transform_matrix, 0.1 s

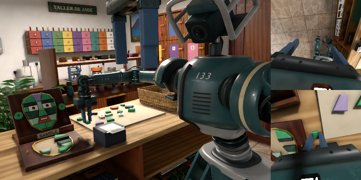R 390 -536 82, 0 0 -100, -95 -32 0, 20. L 409 252 423, 0 0 -100, 0 -100 0, 110. Base. Camera 528 572 438, -35 -92 -19, -93 36 -5
right matrix: 0.321 -0.947 -0.002 0.390 -0.947 -0.321 0.004 -0.536 -0.004 0.001 -1.000 0.082; gripper: 0.020
left matrix: 1.000 0.001 0.001 0.409 0.001 -1.000 0.000 0.252 0.001 0.000 -1.000 0.423; gripper: 0.110
base: 0.000 0.000 0.000

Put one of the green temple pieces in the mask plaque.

right matrix: 0.288 -0.958 -0.002 0.429 -0.958 -0.288 0.004 -0.509 -0.004 0.001 -1.000 0.082; gripper: 0.000
left matrix: 1.000 0.001 0.000 0.409 0.001 -1.000 0.000 0.252 0.000 0.000 -1.000 0.423
